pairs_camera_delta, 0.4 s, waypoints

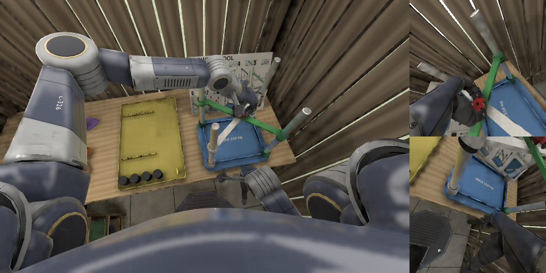R 153 198 614, 3 76 65, 16 -65 75, 96, tips 15 -12 123, 21 106 124, 4 106 125, -13 107 122, -28 104 102. L 142 -90 600, -1 44 90, -95 28 -15, 25, tips 16 -25 124, 24 -65 125, 6 -66 125, -10 -40 58, -21 -40 54. Base. Head -6 64. Camera 1565, 0 -44 -90

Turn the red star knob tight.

R: position x=+0 y=+0 z=+0 | L: position x=-1 y=-1 z=+0 rotation rx=-0.1 ry=+15.1 rz=+30.6 grip=-15 thumb thumb_x=-2 thumb_y=-12 thumb_z=-3 index index_x=-1 index_y=+5 index_z=-1 middle middle_x=-1 middle_y=+7 middle_z=-2 ring ring_x=+0 ring_y=-1 ring_z=-2 little little_x=+0 little_y=-2 little_z=-3 | base forward=+0 left=+0 turn_left=+0.0 | head pan=+0.1 tilt=-0.2
